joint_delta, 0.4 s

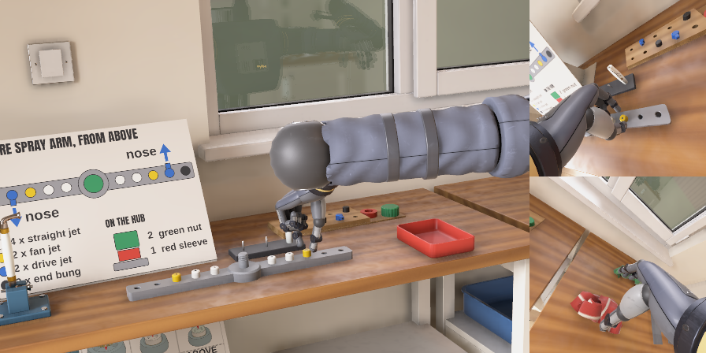R joints 88 40 -62 108 -118 98 -122, 559 -155 1052, 0 0 -100, 100 0 0, 96, tips 15 -12 123, 21 106 124, 4 106 125, -13 107 122, -28 104 102. L joints 76 83 -88 110 49 -62 69, 504 471 844, 0 0 -100, -86 -51 0, 11, tips 14 -29 125, 15 -65 125, 7 -44 67, -10 -41 59, -21 -39 53. Torso joints 614. Base. Camera -806 761 1314, 96 -16 -24, -18 -98 -6

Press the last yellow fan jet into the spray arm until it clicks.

R498501499502499499501500 L547486459458522514472499t500500500i500500500m500501505r500499505l500500504 T502 B500500500
